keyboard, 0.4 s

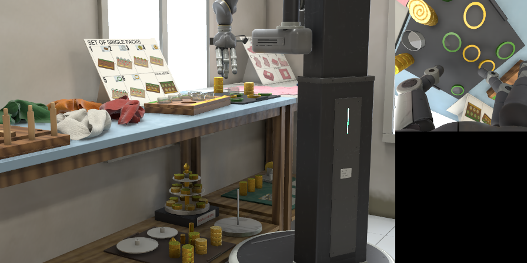R 117 162 2439, 0 100 0, 4 0 -100, 80, tips 0 -53 176, 30 125 157, 0 50 178, -30 125 157. Base. Camera 277, 0 17 99, 100 1 0

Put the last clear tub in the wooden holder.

> d29 f1 w88 e2
